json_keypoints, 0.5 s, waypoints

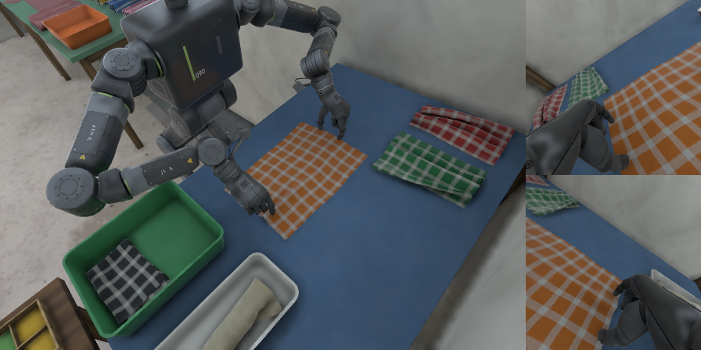R 418 -183 39, 0 12 -99, 100 -2 0, 43, tips 15 7 125, 15 88 126, 7 44 74, -10 40 66, -21 39 59. L 417 171 40, -1 -14 -99, -100 5 0, 41, tips 15 -7 125, 15 -82 125, 6 -43 74, -10 -40 66, -21 -39 60. Base. Camera 778 -454 740, -48 39 -79, 74 66 -12
{"right": {"points": [417.8, -197.6, 158.3, 386.6, -182.0, 39.2, 450.0, -183.2, 39.3], "thumb": [15.0, 7.4, 124.9], "index": [14.9, 88.1, 125.8], "middle": [6.6, 43.6, 73.8], "ring": [-9.6, 40.2, 65.5], "little": [-21.4, 38.8, 59.3]}, "left": {"points": [417.6, 187.6, 158.4, 386.5, 172.7, 39.5, 447.1, 169.6, 39.5], "thumb": [15.1, -6.9, 124.6], "index": [15.2, -82.1, 125.5], "middle": [6.2, -43.1, 73.9], "ring": [-10.2, -40.5, 66.2], "little": [-21.4, -38.9, 59.9]}, "base": [0.0, 0.0, 0.000]}

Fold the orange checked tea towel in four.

{"right": {"points": [405.3, -173.5, 171.5, 377.3, -172.4, 51.6, 432.6, -174.5, 51.5], "thumb": [15.0, 12.5, 124.4], "index": [14.9, 81.8, 125.8], "middle": [5.6, 43.6, 74.0], "ring": [-9.6, 40.2, 66.7], "little": [-20.6, 38.8, 59.5]}, "left": {"points": [418.2, 160.6, 170.9, 389.7, 161.9, 51.0, 446.0, 159.7, 50.8], "thumb": [15.1, -11.9, 124.6], "index": [15.2, -81.2, 125.6], "middle": [6.2, -44.1, 73.9], "ring": [-10.2, -39.5, 66.2]}, "base": [0.0, -0.1, 0.000]}
